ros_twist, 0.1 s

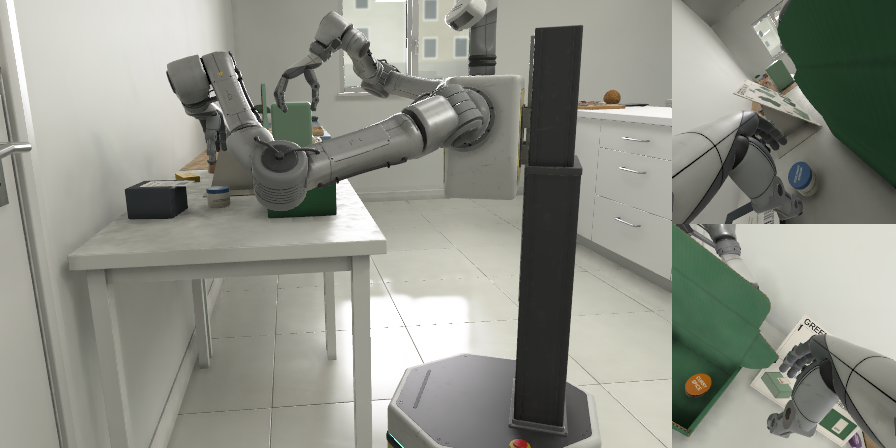R 554 -44 1043, 0 0 -100, 91 42 0, 63, tips 12 11 134, 25 90 135, 7 90 135, -11 91 131. L 660 226 947, 5 -21 -98, -35 91 -21, 79, tips 11 -3 134, 25 -99 135, 6 -99 135, -11 -99 131. Base. Camera -86 1425 1096, 34 -91 -24, -94 -34 -3

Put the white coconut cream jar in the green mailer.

right_twist: {linear: {x: 0.000, y: 0.000, z: 0.000}, angular: {x: 0.00, y: 0.00, z: 0.00}}
right_gripper: {position: 0.063}
right_thumb: {thumb_x: 0.000, thumb_y: 0.000, thumb_z: 0.000}
right_index: {index_x: 0.000, index_y: 0.000, index_z: 0.000}
right_middle: {middle_x: 0.000, middle_y: 0.000, middle_z: 0.000}
right_ring: {ring_x: 0.000, ring_y: 0.000, ring_z: 0.000}
left_twist: {linear: {x: 0.079, y: -0.096, z: -0.146}, angular: {x: -0.08, y: -0.10, z: -0.48}}
left_gripper: {position: 0.080}
left_thumb: {thumb_x: 0.000, thumb_y: 0.000, thumb_z: 0.000}
left_index: {index_x: 0.000, index_y: 0.000, index_z: 0.000}
left_middle: {middle_x: 0.000, middle_y: 0.000, middle_z: 0.000}
left_ring: {ring_x: 0.000, ring_y: 0.000, ring_z: 0.000}
cmd_vel: {linear: {x: 0.000, y: 0.000}, angular: {z: 0.00}}
